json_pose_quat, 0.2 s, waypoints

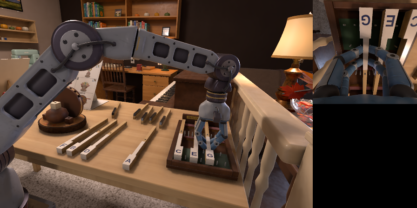R 614 -597 48, 0 1 -100, -10 100 1, 7, tips 18 -9 147, 18 14 147, -18 13 146, -18 -11 146. Camera 77 -564 344, 91 26 -31, 29 -96 3
{"arm": {"position": [0.614, -0.597, 0.048], "rotation": [0.000, -0.048, 0.999, 0.005], "gripper": 0.007, "thumb": [0.018, -0.009, 0.147], "index": [0.018, 0.014, 0.147], "middle": [-0.018, 0.013, 0.146], "ring": [-0.018, -0.011, 0.146]}}

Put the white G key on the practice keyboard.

{"arm": {"position": [0.614, -0.597, 0.045], "rotation": [0.001, -0.048, 0.999, 0.005], "gripper": 0.000, "thumb": [0.018, -0.003, 0.144], "index": [0.018, 0.005, 0.144], "middle": [-0.018, 0.004, 0.142], "ring": [-0.018, -0.003, 0.143]}}
